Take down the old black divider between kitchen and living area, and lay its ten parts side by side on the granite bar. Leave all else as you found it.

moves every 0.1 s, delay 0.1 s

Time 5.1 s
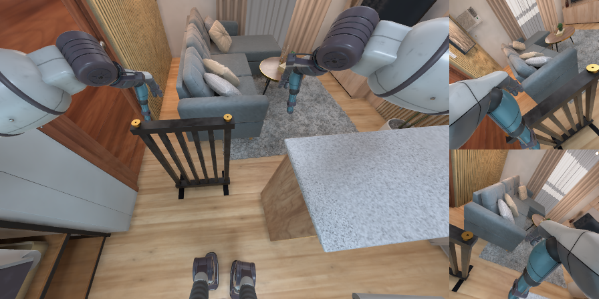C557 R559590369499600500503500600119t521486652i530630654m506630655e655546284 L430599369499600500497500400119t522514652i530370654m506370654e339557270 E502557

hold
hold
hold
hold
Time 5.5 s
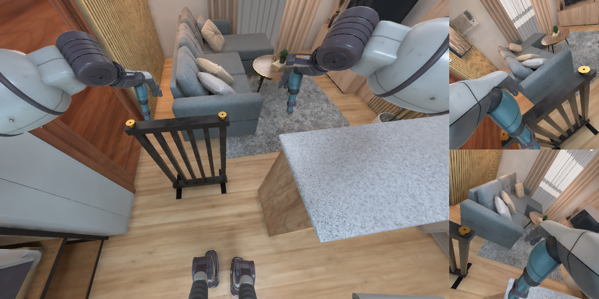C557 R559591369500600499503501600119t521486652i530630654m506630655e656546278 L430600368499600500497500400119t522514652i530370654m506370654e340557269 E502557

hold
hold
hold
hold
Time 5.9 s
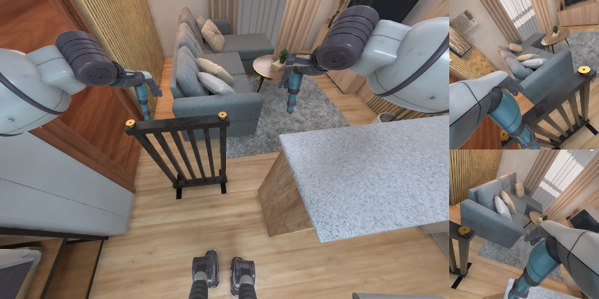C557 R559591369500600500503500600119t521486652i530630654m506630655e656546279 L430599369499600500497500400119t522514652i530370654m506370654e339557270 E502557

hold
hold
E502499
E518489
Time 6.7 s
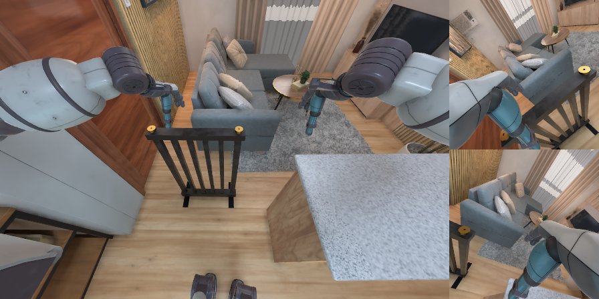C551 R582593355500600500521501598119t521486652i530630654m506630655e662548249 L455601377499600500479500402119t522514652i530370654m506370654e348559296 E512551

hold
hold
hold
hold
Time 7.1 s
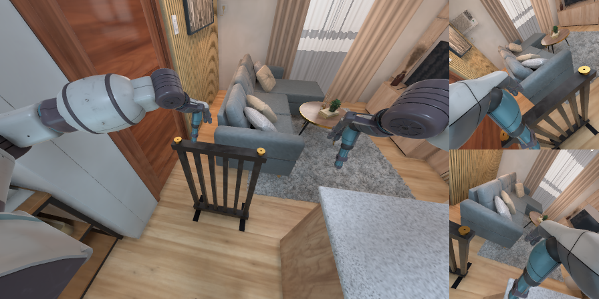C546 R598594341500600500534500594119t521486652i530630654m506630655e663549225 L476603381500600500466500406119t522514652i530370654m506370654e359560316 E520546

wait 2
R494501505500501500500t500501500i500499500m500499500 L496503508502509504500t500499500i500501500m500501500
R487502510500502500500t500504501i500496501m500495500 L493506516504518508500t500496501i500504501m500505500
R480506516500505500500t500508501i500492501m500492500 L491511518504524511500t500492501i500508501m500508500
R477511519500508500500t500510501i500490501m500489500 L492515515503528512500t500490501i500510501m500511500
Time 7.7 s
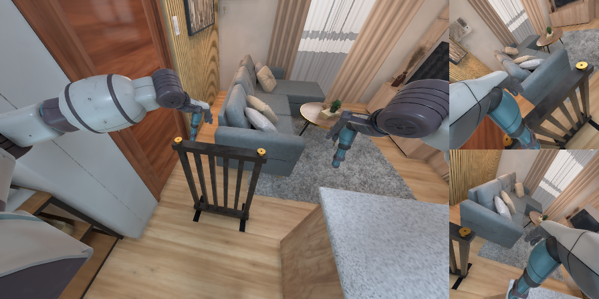C546 R596595343499600500536500593119t521488652i530628654m506629654e661550229 L475604385494600504454500411119t522512652i530372654m506371654e359560316 E520546

R473517521500511500500t500511500i500489500m500489500 L491516512502530513500t500489500i500511500m500511500
R472519522500514500500t500511500i500490500m500489500e481510547 L490515509502530512500t500489500i500510500m500511500
R470521522500515500500t500511500i500490500m500489500e476510550 L487513507500530512500t500489500i500510500m500511500
R470522523500516499500t500511500i500490500m500489500 L484513506498531511500t500489500i500510500m500511500
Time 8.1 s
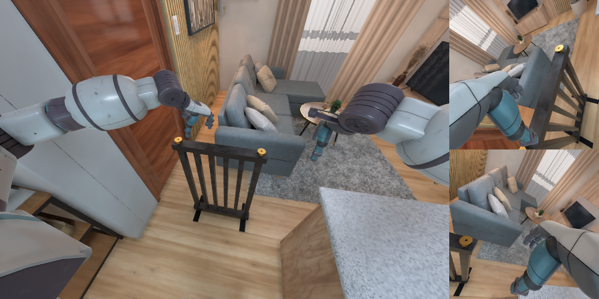C546 R584602352499600499552501585091t522502653i530613655m506614654e653555250 L470610390478596514420490441091t522498653i530387655m506386654e359560316 E520546

R469522523500517499500t500511500i500489500m500489500 L482512506497531510500t500489500i500511500m500511500
R469523523500517499500t500503500i500499500m500499500 L480512506495531508500t500497500i500501500m500501500
R469521524500517499500t501516499i500492499m500495499e465515546 L477510506493531506500t500484499i500508499m500505499e501496502
R469520524500517499500t500501500i500499500m500498500e462513544 L475509506491531504500t499500500i500501500m500502500
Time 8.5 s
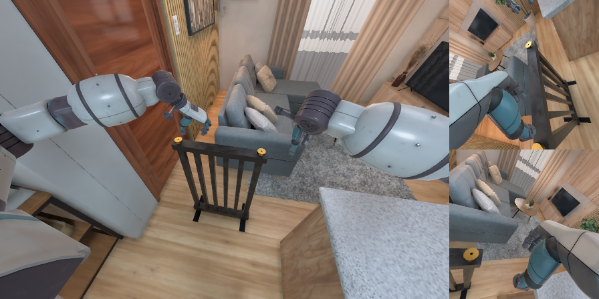C546 R571611362499600499571501571071t522512653i530604655m506605654e640562270 L462616393472594521405475483072t522488653i530396655m506395654e360559317 E520546

R468518524501517499500t500503500i500496500m500495500e460513542 L473509507490531502500t500497500i500504500m500505500
R467518524500516499500t500505500i500495500e459506541 L473509508488531500500t500495500i500505500
R468518524500515499500t501520497i500486498m500494499e461493540 L471508510487530497500t501480497i500514498m500506499
R470514524501513499500t500501500i500499500m500499500e463481537 L471507512487530495500t500499500i500501500m500501500
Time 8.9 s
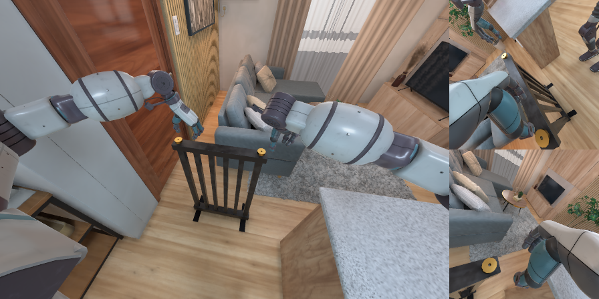C546 R560618371499600499584501554062t522518653i530600655m506600654e628566284 L452619395478596519407474524062t521483653i530400655m506400654e361559319 E520546

R474514520501510499500t499493500i500504500e467481530 L470508513487529493500t500507500
R480513516500507500500e473485522 L472510514487528492500i500492501
R487513510500504500500e482494513 L477514513489523493500i500497500
R493511506 L483517511492517495500
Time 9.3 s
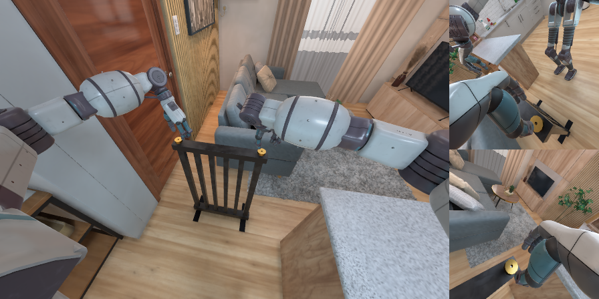C546 R549625380500600500592500539060t521518653i530599654m506599654e612558298 L440623401497600505426494568061t522482653i530401655m506401654e371564326 E520546

R497508502 L491512506496510498500
L497504502
L500500500500500502500
hold
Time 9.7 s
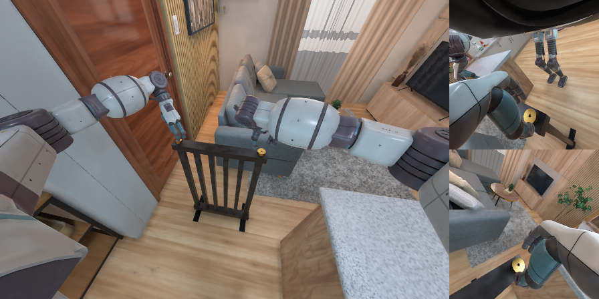C546 R547627381500600500592500539061t521517653i530599654m506599654e611559298 L437627402501600500435501576062t522483653i530401655m506401654e374566328 E520546

R500502500t500502500i500498500m500499500 L500502500t500498500i500502500m500501500
R500511500t500504500 L500510502t500496500
R499520500t501511500i500494500m500497500 L500519503t500489500i500506500m500503500
R499523499t500500501i500500501m500500501 L500523502t500499500i500501500m500500501
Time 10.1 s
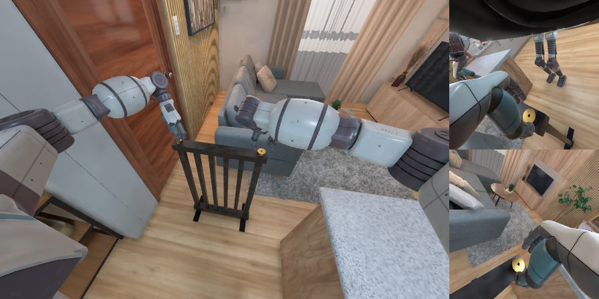C546 R547629381500600500592500539059t521519653i530598654m506599654e611561298 L437629403500600500435500576060t522482653i530402655m506401654e375567329 E520546

R499521500i500500501m500499500e498509500 L500522501m500501500
R500519500t500495500i500502500e498507500 L500519501
R500517500e498507499 L500517500
R500510500 L500510500
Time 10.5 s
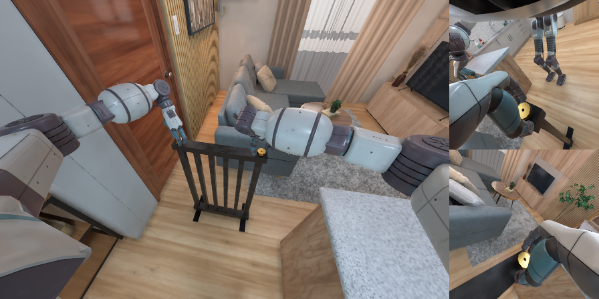C546 R547639381501600500592500539057t521519653i530597655m506597654e610565298 L437639403500600500435500576057t521480653i530403655m506403654e377570329 E520546

R500506499
Lt500500501
Lm500500501
Rt500502500i500498500m500499500 L500506502499502500500t500499501i500501500m500501501
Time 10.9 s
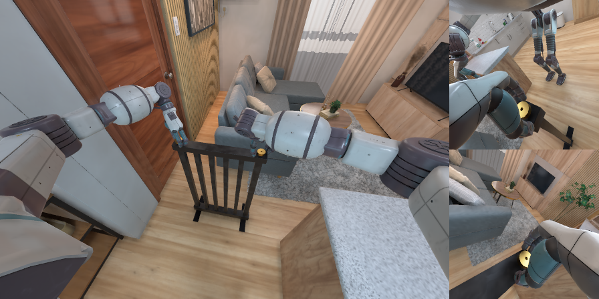C546 R547640381500600500592500539057t521519653i530597655m506597654e610566299 L437639404500600500435500576057t521481653i530404654m506403654e377571330 E520546

R500502501t500505500i500497500 L500504501499512500500t500495500i500503500m500501500
R501499501t501513499i500492499m500497500 L500501501499523500500t500487498i500509499m500503499
R501497501t501520497i500488498m500494499 L501498501499530500500t501479496i500513498m500506498
R501495501t502522496i500486498m500492499 L502496501499529500500t501478496i500513498m500507499
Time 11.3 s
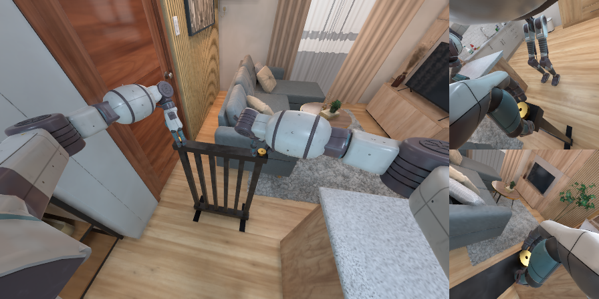C546 R547639381500600500592500539047t522527653i530592654m506595654e610566298 L437639404500600500452500588047t522475653i530409654m506406654e382571333 E520546

R501495500t502529491i500480495m500487497 L501495500500519501500t502472492i500518496m500512498e511495509
R501496499500499500500t502530490i500478494m500488497 L500496499500506501500t502471490i500521494m500511498e503495504
R500497498500489500500t503531489i499477493m500488497 L499497499500490501500t502469489i499524493m501512497e495497497
R500497499500475500500i499478494m501488497 L500497499500476500500t502469489i499524493m501513497
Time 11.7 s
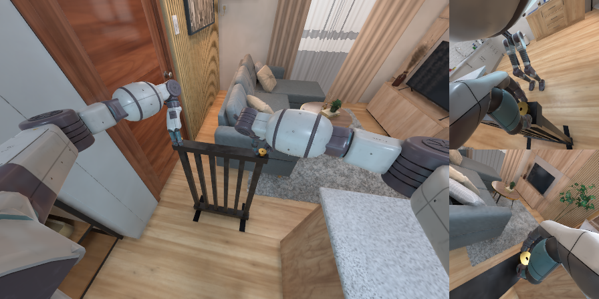C546 R547638380500600500591500541031t523536651i531585653m505588653e611564296 L437638403500600500471500596031t523465651i531415653m505412653e384569334 E520546

R500497499500459500500t502532489i499477494m501487497e533481480 L501497499500460500500t503468489m501514497
R499498498500447501500m501487497e542479472 L501498498500448500500
R499498497500442501500 L501498497500442499500t504466488
R500498496500441502500e541483466 L500498497500442499500e450488459
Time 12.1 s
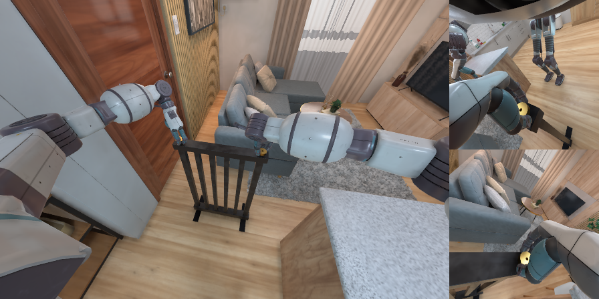C546 R547638381501600499560500580030t523536652i531584654m505588654e621559290 L437638403498600500429499570030t521466652i531417653m505413654e375570328 E520546

R500499497501445502500e533482471 L500498498500444499500
R501499498501451502500 L500498499501447498500
R501499499500458502500 L501498500501452498500
R500499499499463502500e506477496 L501498499501457499500
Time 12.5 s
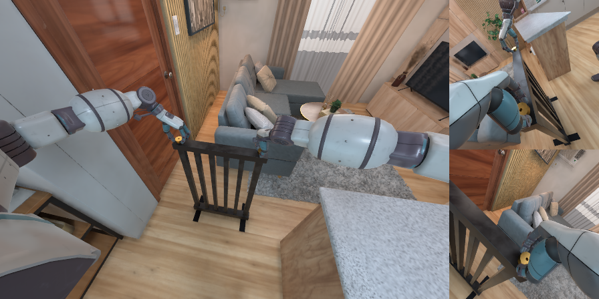C546 R547638380502600500486500599029t523536652i531583654m505587654e634551280 L437638403498600499400498498030t521465652i531417653m505413654e357564313 E520546

R501499500499468502500e500473502 L501499499501462499500
R501499500500472502500 L500499500501466499500
R501499500500474501500 L500499500501470499500
R501500500499475501500 L500499499501472500500t505466487
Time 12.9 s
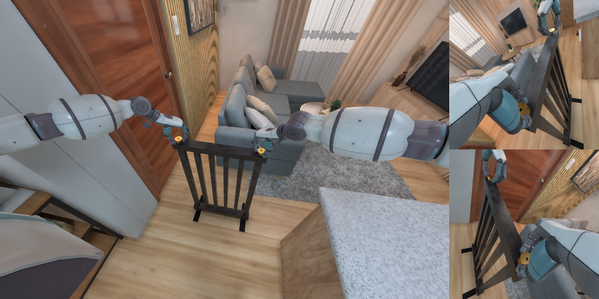C546 R547638380500600501439500579029t523536652i531583654m505588654e635543279 L438638403500600499420499440030t521465652i531417654m505413654e348557303 E520546

R501499500499475501500m502486495e496512504 L500499499501472500500
R501499500499472501500 L500499500501472500500
R501499500500470500500 L500499500500473500500
R501499500500465500500e486528511 L500499500500470500500
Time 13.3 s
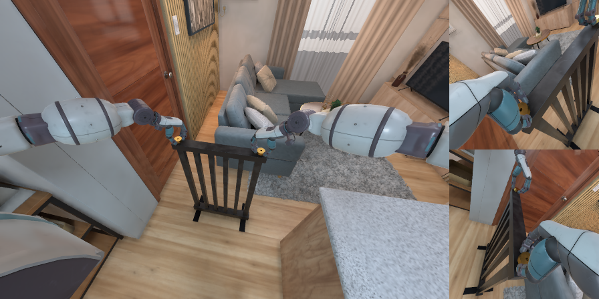C546 R547638380500600500414500551029t523536652i532583654m505588654e633552280 L438638403500600500449500414030t522465652i531417654m505413654e347556301 E520546

R501499500499460500500 L500499500500467501500
R500500500499455500500e468519526 L500500501500461501500
R500500500499451500500 L500500501500456501500
R500500501499447499500e451505538 L500500501500450501500e523520526
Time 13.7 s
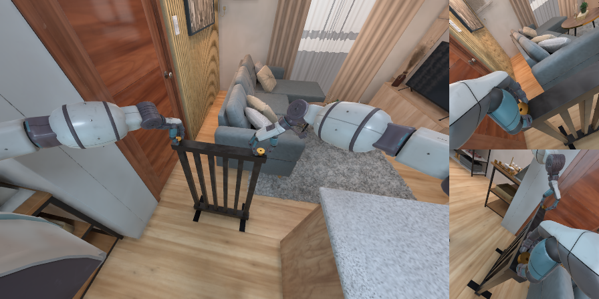C546 R547638380500600501400500494029t523536652i532583654m506588654e622560290 L438638404501600500498500400030t523465652i531417654m505413654e350561305 E520546

R500500501499443499500 L500500502499446501500
R500500501499441499500e440495540 L500500502499443501500
R500500501499440498500 L500500501499442501500
R499500501499446498500e448490528 L500500500498448502500e543526533
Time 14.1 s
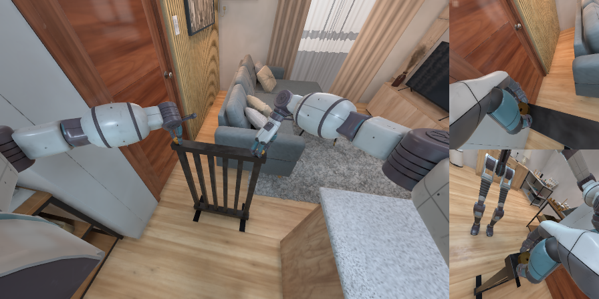C546 R548638380498600501428499431029t522536652i532583654m506588654e606560301 L437637404502600501561500421030t523465652i531417654m505413654e360569314 E520546

R499500500499458498500 L500500499498459502500
R499500500499473498500 L501500499498474502500
R500500500499487498500 L502500499498488501500
hold
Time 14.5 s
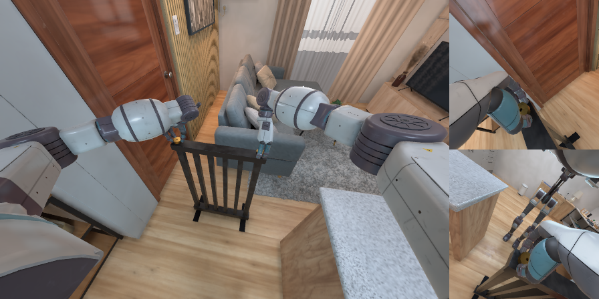C546 R548637380499600500482499402029t523536652i532583654m506588654e590557309 L437637404500600501596500471030t523465652i531417654m505413654e375578325 E520546

R499500499t502529490i497482494m501487496 Lt503472490i498517495m501511496
Rt502528490 Lt502478493i498514496m501509497
Rt501515496i499491497m501494498 L500500499500500500500t501488497i499507498m501505498
Rt500501500i501500500m501500500 Lt500499500i501501500m500501500
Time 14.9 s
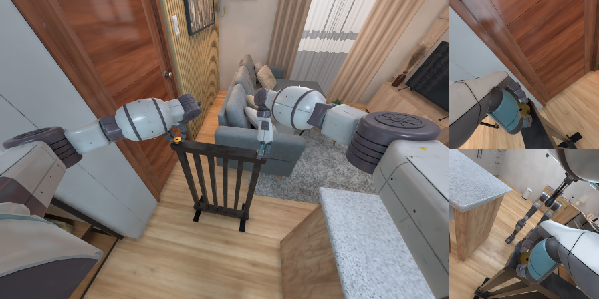C546 R548637380500600499484499401029t522535652i530583654m505587654e590557310 L437637404500600500596500472030t523465652i531417654m505413654e375578325 E520546

Rt500499500m500501500 Lt500501500i501500500m500499500
Ri501500500
Ri500501500m500501500 Li499500500m500499500
Rt500500499m500501500 Lt500501500i500499500
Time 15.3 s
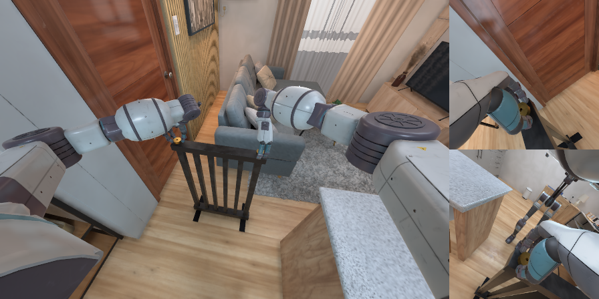C546 R548637380500600499484499401034t523533652i532585654m506590655e590557310 L437637404500600500596500472034t523468653i531415654m505411654e375578325 E520546

Rt500496500i500505500m500505500 Lt500505500i500495500m500495500
Rt499489500i499509500m500508499 Lt499511500i499490500m501492500
Rt498487501i498510500m500506500 Lt499509500i499490500
Rt499493501i498504500m500502500 Li499495500m501497500
Rm500498500 Li499501500m500501500
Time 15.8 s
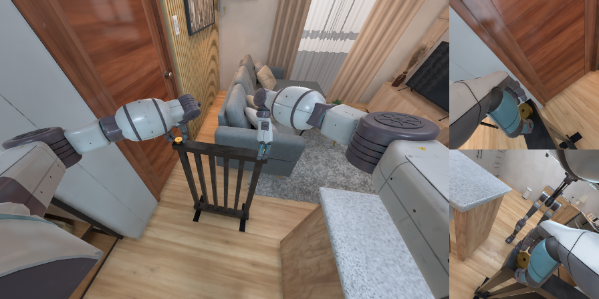C546 R548638380500600499484499401054t521521653i530595654m505597654e590557310 L437637404500600500596500472053t522477653i530405654m506403654e375578325 E520546

Rm500497500 Lm500503500
R500500500500506500500t500501500 L500500500500506500500
R500500500501516500500e511501495 L500500500500516500500
R501500499501530500500 L500500500500530500500
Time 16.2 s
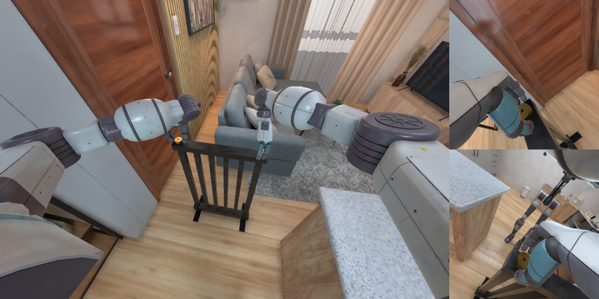C546 R548638380500600499478499402051t521522653i530594654m506594654e590558309 L437638404500600500594500466051t522478653i530407654m506406654e374578324 E520546

R501499499500544500500e537505482 L501499499500543499500
R501500498500553501500 L501500498501551499500e459473470
R501499498500556501500 L501499498501554498500
R500498499501556501500e557503462 L501498498501554498500
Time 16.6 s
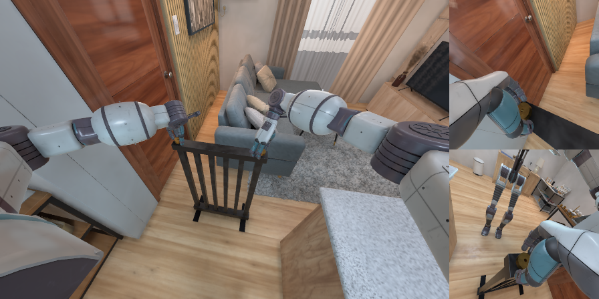C546 R547638380501600500424501435051t521522653i530594654m505594654e603559303 L438638404499600500557500418051t522478653i530407654m506406654e362570316 E520546

R500500499501556502500e555499460 L500500497500553498500
R499499500501553502500 L499500498500549498500
R500500500501549502500e542488466 L499499499501543497500
R499500499502544502500 L499499500501538497500
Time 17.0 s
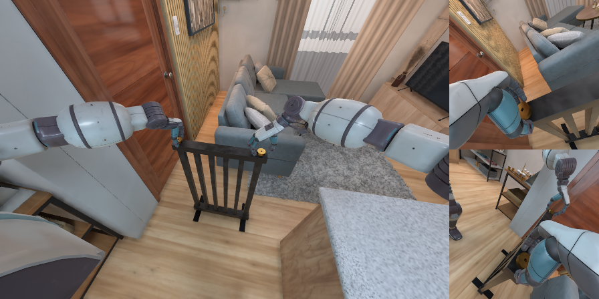C546 R547638380502600499400502506051t521522653i530594654m505594654e624559289 L438638404498600499488499401051t522478653i530407654m506406654e350560305 E520546

R499499500502539502500e525476479 L499500500501533497500
R499499500502534502500 L499499501500530498500
R499500500501530501500 L499500500500528499500
R499501499501527501500e502466499 L500501500499527499500
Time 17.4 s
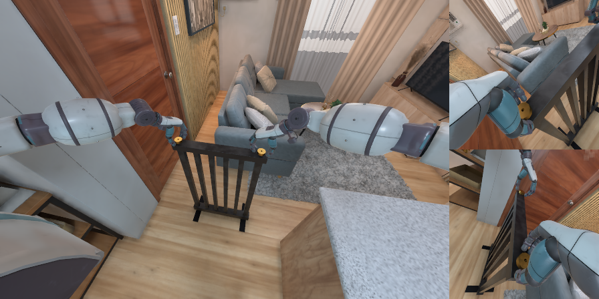C546 R547638380500600499421501561051t521522653i530594654m505594654e634546281 L438637403499600500440500420051t522478653i530407654m506406654e347556301 E520546

R499499500501525501500 L500501501499527499500
R500499500501524500500e501486499 L500500501500528499500
R500502499500524500500e504506496 L499501500500530499500
R500501500500526499500e505518495 L500500500499533499500
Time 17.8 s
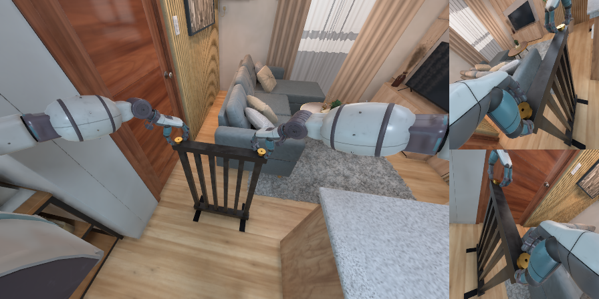C546 R547638379499600499447501585051t521522653i530594654m505594654e635540280 L437638403499600501413500450051t522478653i530407654m506406654e349558304 E520546

R501498502501530499500e504529495 L501498501499538499500
R501501501501535499500 L500501501499542500500
R501501502501541499500 L500500501500546500500e530517532
R500499502501545499500 L500499501499548500500
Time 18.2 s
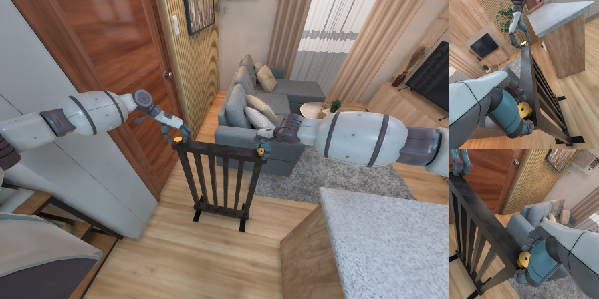C546 R547637380499600499493501600051t521522653i530594654m505594654e634550280 L437637403500600501400500507051t522478653i530407654m506406654e358564313 E520546

R500500501501549499500e474518523 L499500501499551500500
R500501501500553499500 L500501501499553501500
R500501502500555498500e458516534 L501500502499554502500e546506538
R500502500499554498500t500501500i500499500m500499500e455509535 L501500502499552502500m500501500
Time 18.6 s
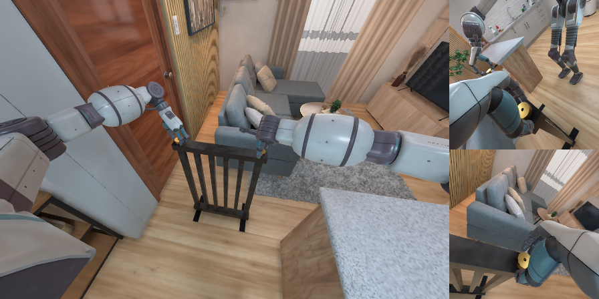C546 R547637381498600501555501584051t521522653i530594654m505594654e627556287 L437637403502600501425500566051t522478653i530407654m506406654e370569324 E520546

R499500500499545498500t500503500 L500499501499543502500t500498500i500501500
R499499499499533498500t501511498i500494499m500497499e469507520 L500499500499532502500t500489499i500506499m500503499
R499501498498518498500t500502500i500498500m500498500 L500500499500518502500t500498500i500502500m500502500
R500500499t500503500i500496500m500495500 L501499500t500497501i500504501m500505501
